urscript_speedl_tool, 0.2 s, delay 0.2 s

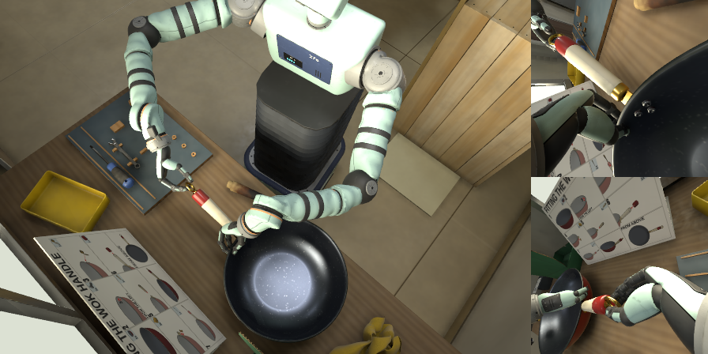R -151 918 421, 87 18 -45, -46 62 -64, 10, tips 13 27 104, 18 50 105, 4 50 106. L -26 987 262, -2 84 -54, 86 -26 -44, 0, tips 12 -34 103, 18 -43 105, 3 -43 103. Base. Camera 1070, 6 90 44, 100 -6 0

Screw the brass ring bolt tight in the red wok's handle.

speedl(in_tool([-0.005, 0.004, 0.002, -0.02, 0.49, 1.86]), a=5) # right
rq_move(252) # right
set_thumb([-0.002, 0.005, 0.001]) # right
set_index([0.000, -0.014, 0.000]) # right
set_middle([0.000, 0.014, -0.004]) # right
speedl(in_tool([0.000, 0.000, 0.000, 0.00, 0.00, 0.00]), a=5) # left
rq_move(254) # left
set_thumb([0.000, 0.000, 0.000]) # left
set_index([0.000, 0.000, 0.000]) # left
set_middle([0.000, 0.000, 0.000]) # left
set_base([0.000, 0.000, 0.00])
